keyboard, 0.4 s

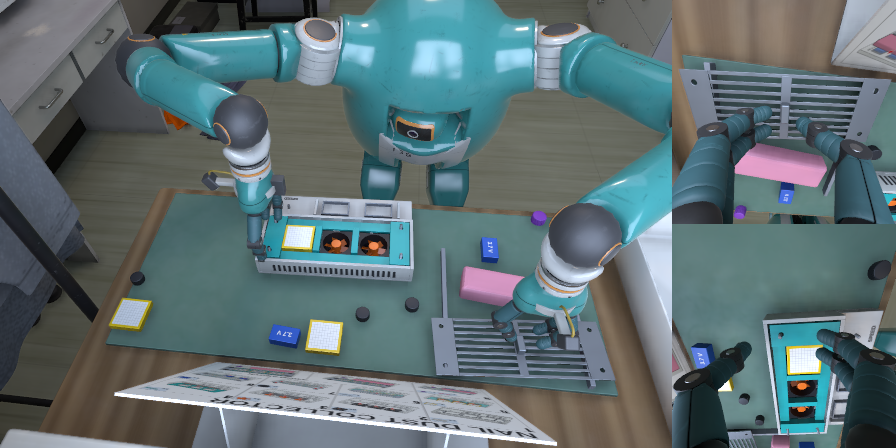R -141 626 520, 0 100 0, 10 0 100, 72, tips 0 -45 146, 12 44 147, -12 44 147. L 263 654 335, 0 100 0, -100 0 5, 26, tips 0 22 145, 12 -21 147, -12 -21 147. Base. Camera 1519, -3 76 65, 100 3 0

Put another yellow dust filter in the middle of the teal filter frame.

R> a83 r2 s40 e1
